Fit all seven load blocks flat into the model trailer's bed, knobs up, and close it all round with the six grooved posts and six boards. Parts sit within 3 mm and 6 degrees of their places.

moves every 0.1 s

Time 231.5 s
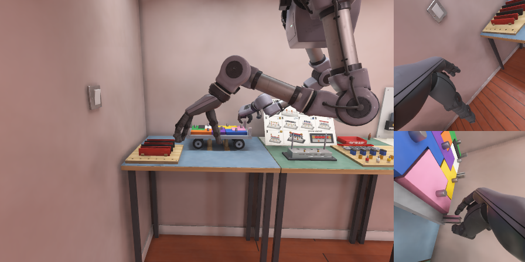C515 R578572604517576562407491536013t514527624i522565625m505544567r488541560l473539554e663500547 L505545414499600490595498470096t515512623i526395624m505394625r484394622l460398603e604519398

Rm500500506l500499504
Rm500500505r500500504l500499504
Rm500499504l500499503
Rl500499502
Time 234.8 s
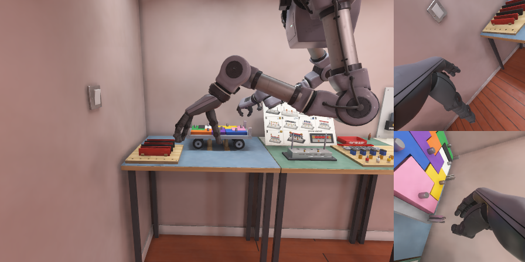C515 R578560604517576562407491536020t515529625i522562625m505566625r489540566l473537559e667494553 L505545414499600490595498470096t515512623i526395624m505394625r484394622l460398603e604519398

Rt500504500m500495500 B500500503
Rt500502499i500497499m500498499 B502501511
Rt500501500i500499500m500499500 B504503524
Rt500501500m500499500 B505505537
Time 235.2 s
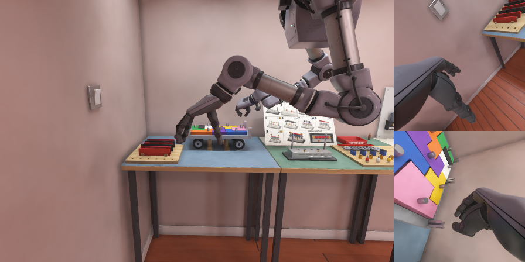C515 R573560603515576563406491532013t515533624i522560625m505561625r489540566l473537559e663494555 L506545411499600491596498474096t515512623i526395624m505394625r484394622l460398603e606519398

B507506549
Ri500501500 B508507560
B509508567
B510509572
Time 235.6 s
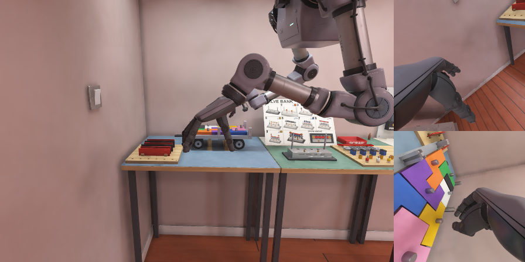C515 R546560593504576565402491516013t515533624i522561625m505561625r489540566l473537559e643494561 L513545392501600491600498490096t515512623i526395624m505394625r484394622l460398603e614519396

B510509575
B510509575
B510509574
B510509571
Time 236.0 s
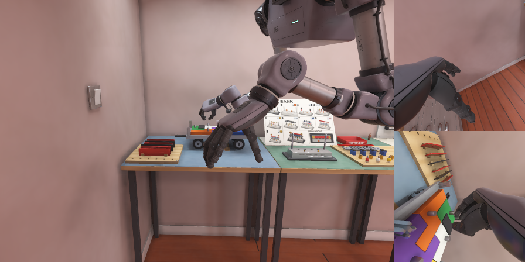C515 R514560573489576564401491494013t515533624i522561625m505561625r489540566l473537559e616494564 L526545370503600491599498513096t515512623i526395624m505394625r484394622l460398603e624519396

B509508562
B507506552
B506505543
B504504530
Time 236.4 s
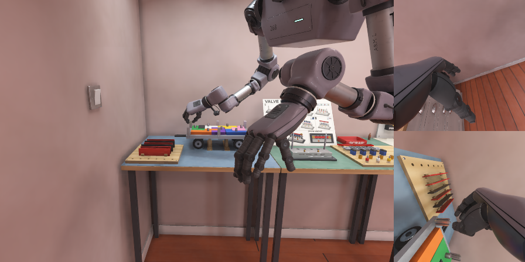C515 R494560554479576561403491477013t515533624i522561625m505561625r489540566l473537559e595494562 L539545356504600492596498529096t515512623i526395624m505394625r484394622l460398603e631519398

B502502516
hold
hold
hold
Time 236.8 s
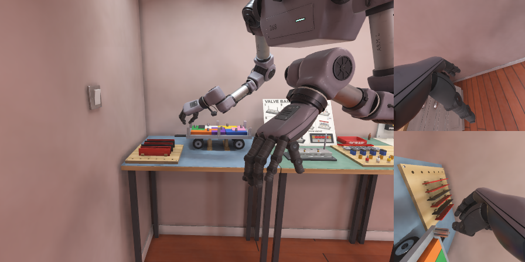C515 R490560551477576560404491475013t515533624i522561625m505561625r489540566l473537559e592494562 L542545354505600492595498532096t515512623i526395624m505394625r484394622l460398603e632519399

hold
R497501501499503500500
R494503503497507499500
R490505504496511499500
